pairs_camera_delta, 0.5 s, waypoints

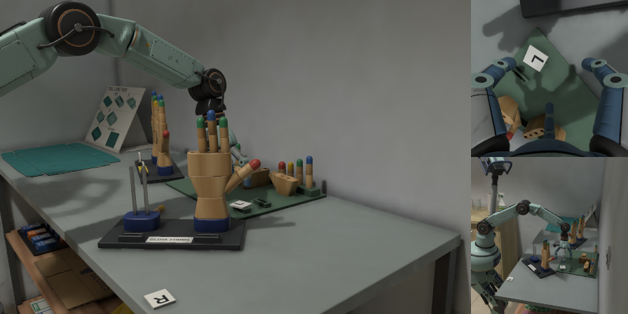R -21 68 1069, 20 98 5, -73 11 67, 114, tips 0 -66 147, 55 32 147, -56 32 147. Base. Camera 372, -3 -97 -22

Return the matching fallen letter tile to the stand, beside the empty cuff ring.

position x=-2 y=+2 z=-1 rotation rx=-13.4 ry=+3.9 rz=-15.3 grip=-34 thumb thumb_x=+0 thumb_y=+13 thumb_z=+0 index index_x=-18 index_y=-11 index_z=+0 middle middle_x=+19 middle_y=-11 middle_z=+0 | base forward=+0 left=+0 turn_left=+0.0
